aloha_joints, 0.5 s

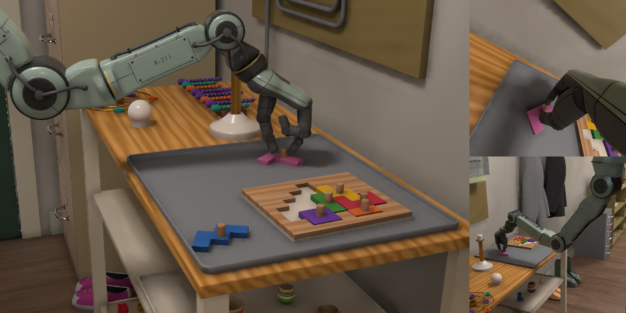R joints 23 31 81 -4 -76 6, 723 -273 40, 0 0 -100, 86 -50 0, 10, tips 19 36 149, 21 76 150, 8 53 89, -13 48 79. Torso joints 547. Camera -84 -1263 478, 54 77 -34, 82 -57 1
[0.408, 0.549, 1.414, -0.075, -1.323, 0.111, 0.09, 0.019, 0.036, 0.149, 0.021, 0.076, 0.150, 0.008, 0.053, 0.089, -0.013, 0.048, 0.079, 0.547]

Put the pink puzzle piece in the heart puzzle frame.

[0.408, 0.547, 1.406, -0.075, -1.310, 0.112, 0.00, 0.020, 0.043, 0.149, 0.023, 0.065, 0.151, 0.007, 0.053, 0.090, -0.013, 0.048, 0.079, 0.547]
